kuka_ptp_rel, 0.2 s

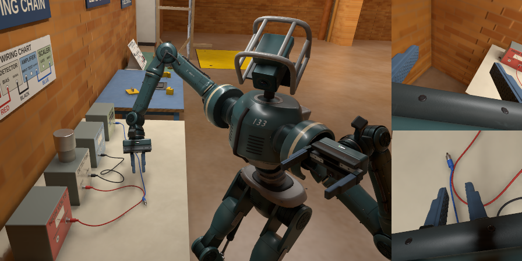R joints -37 141 -6 114 -152 -31 54, 421 -259 89, 22 61 -76, 95 -33 1, 27. L joints -8 62 79 142 -93 87 21, 315 393 405, 97 -6 -25, -8 -100 -5, 110. Torso joints 378. Base. Camera 817 704 755, -51 -75 -43, -84 55 5

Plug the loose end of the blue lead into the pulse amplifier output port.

R: PTP_REL {A1 -5.50, A2 2.93, A3 5.66, A4 -2.70, A5 -0.93, A6 -1.58, A7 -0.28}
L: PTP_REL {A1 0.07, A2 0.25, A3 0.09, A4 -0.13, A5 0.12, A6 0.07, A7 0.12}
SET_torso({t1 -1.2})
